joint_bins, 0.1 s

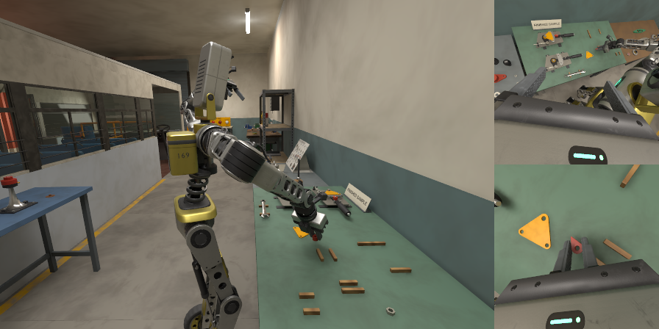R joints 75 96 -111 120 -110 26 4, 355 -375 44, 47 23 -85, 44 -90 0, 19. L joints 17 113 43 105 -27 89 -1, 256 235 572, 37 -61 -70, -77 -62 14, 110. Torso joints 467. Base. Camera -139 -1044 495, 32 92 -22, 94 -33 -2

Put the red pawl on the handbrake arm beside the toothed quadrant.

130 120 133 135 119 138 143 0 128 128 128 128 128 128 128 255 128 128 128 128
